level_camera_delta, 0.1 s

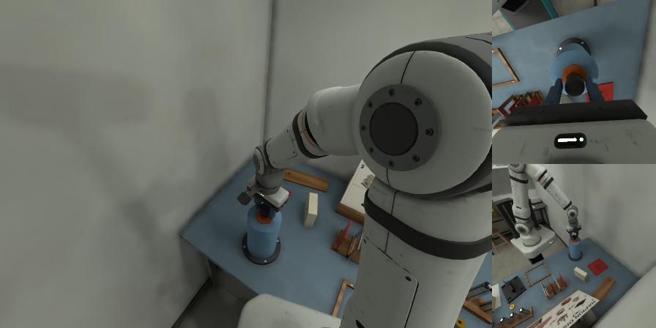R 59 580 374, 0 100 1, -74 -1 67, 44. Base. Camera 829, 0 71 70, 100 0 0

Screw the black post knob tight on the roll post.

R499500500499442500500 B500500500
